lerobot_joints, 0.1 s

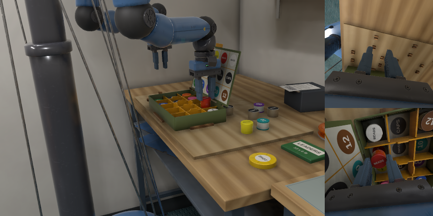R joints -34 -4 91 0 -87 -57, 353 -30 81, 0 0 -100, -100 -2 0, 34. L joints 25 -16 112 0 -96 -112, 309 325 135, 0 0 -100, 100 6 0, 29. Torso joints 837. Base. Camera -80 -958 376, 27 91 -31, 95 -31 -6
{"right_j1.pos": -34.2, "right_j2.pos": -3.7, "right_j3.pos": 91.1, "right_j4.pos": -0.1, "right_j5.pos": -87.1, "right_j6.pos": -56.8, "right_grip.pos": 36, "left_j1.pos": 25.4, "left_j2.pos": -16.3, "left_j3.pos": 112.3, "left_j4.pos": 0.0, "left_j5.pos": -96.1, "left_j6.pos": -112.0, "left_grip.pos": 31, "t1.pos": 836.6, "forward.pos": 0.0, "left.pos": 0.0, "turn_left.pos": 0.0}

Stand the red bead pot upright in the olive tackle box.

{"right_j1.pos": -34.2, "right_j2.pos": -3.6, "right_j3.pos": 90.4, "right_j4.pos": -0.1, "right_j5.pos": -86.5, "right_j6.pos": -56.8, "right_grip.pos": 0, "left_j1.pos": 25.4, "left_j2.pos": -16.2, "left_j3.pos": 112.3, "left_j4.pos": 0.0, "left_j5.pos": -96.1, "left_j6.pos": -112.0, "left_grip.pos": 31, "t1.pos": 836.6, "forward.pos": 0.0, "left.pos": 0.1, "turn_left.pos": 0.0}
